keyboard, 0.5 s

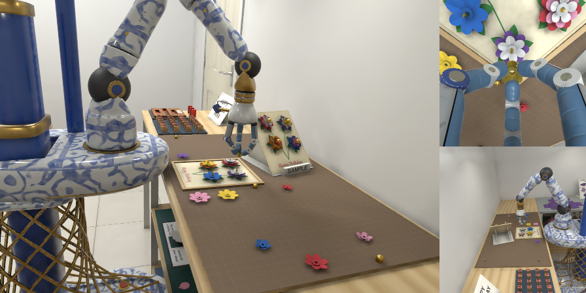R 82 300 869, 0 100 0, 86 0 50, 15, tips 0 -14 146, 14 7 146, -15 8 146. Base. Camera 402, 2 32 95, 100 -7 0

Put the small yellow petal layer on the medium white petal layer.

> a3 f32 w1 x14
